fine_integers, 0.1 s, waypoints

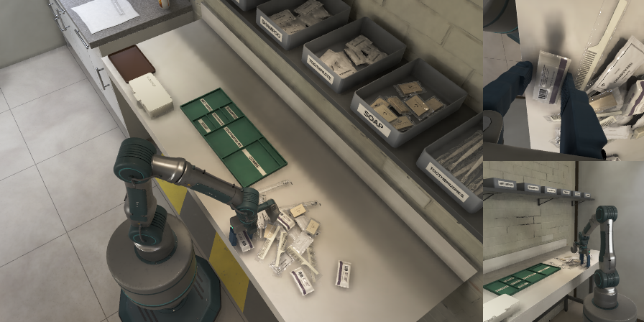R 321 -229 12, 3 0 -100, 98 -17 3, 52. Base. Camera -77 -768 1422, 33 48 -81, 83 -56 0
32143,-22923,1202,23888,20040,343,5200,0,0,0

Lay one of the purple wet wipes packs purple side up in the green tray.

32062,-22989,1500,23535,19745,847,5200,-2,-23,0
